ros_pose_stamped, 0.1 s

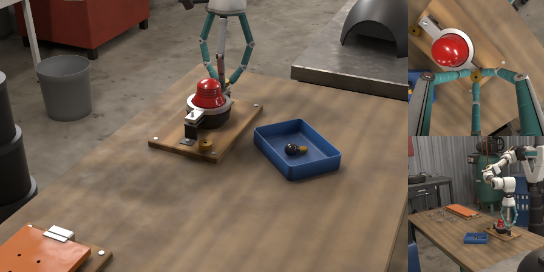R 500 186 80, 0 -6 -100, -23 97 -6, 24, tips 0 -19 199, 16 10 199, -16 9 199. Camera 892 -820 577, -34 79 -51, 92 39 -1
pose: {position: {x: 0.5004, y: 0.1863, z: 0.0800}, orientation: {x: 0.117, y: -0.993, z: 0.029, w: 0.005}}
gripper: {position: 0.0239}
thumb: {thumb_x: 0.0000, thumb_y: -0.0186, thumb_z: 0.1991}
index: {index_x: 0.0158, index_y: 0.0097, index_z: 0.1994}
middle: {middle_x: -0.0156, middle_y: 0.0089, middle_z: 0.1993}

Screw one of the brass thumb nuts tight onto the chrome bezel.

pose: {position: {x: 0.5004, y: 0.1865, z: 0.0841}, orientation: {x: 0.350, y: -0.936, z: 0.027, w: 0.013}}
gripper: {position: 0.0277}
thumb: {thumb_x: 0.0000, thumb_y: -0.0200, thumb_z: 0.1991}
index: {index_x: 0.0169, index_y: 0.0103, index_z: 0.1994}
middle: {middle_x: -0.0166, middle_y: 0.0095, middle_z: 0.1993}
